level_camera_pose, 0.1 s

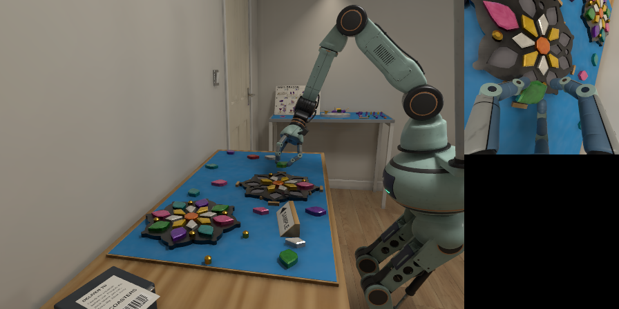R 184 348 1159, -45 77 -45, -89 -32 34, 40, tips 0 -30 146, 21 12 146, -26 15 147. Base. Camera 433, -1 26 96, 100 3 0
R546587540455577455411468534040t500500500i500500500m500500500 B500500500

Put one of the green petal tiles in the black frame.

R554588530459577451409468527025t500503499m502497499
